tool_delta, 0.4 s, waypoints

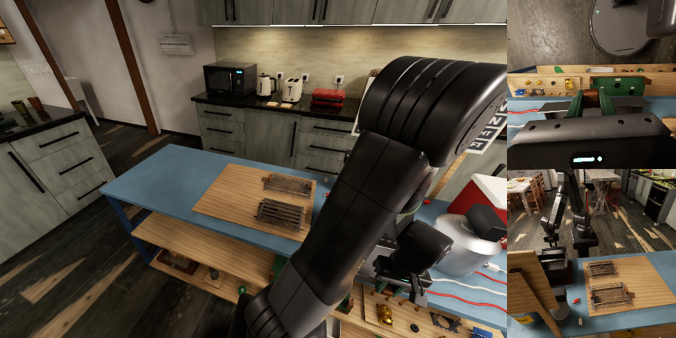R 382 610 253, 0 100 -1, -96 1 29, 28. Base. Camera 1517, 0 58 81, 100 0 0

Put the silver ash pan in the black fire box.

R479511499499499509490 B500500500
